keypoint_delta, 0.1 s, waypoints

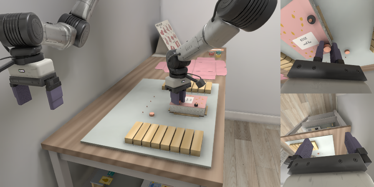R -269 219 492, 0 100 0, -94 0 34, 94. L 134 383 794, 1 100 0, -83 0 -56, 22. Base. Camera 1224, -2 40 92, 100 6 0

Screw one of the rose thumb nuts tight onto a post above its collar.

R500500500 L500501500495500496507500504 B501500500
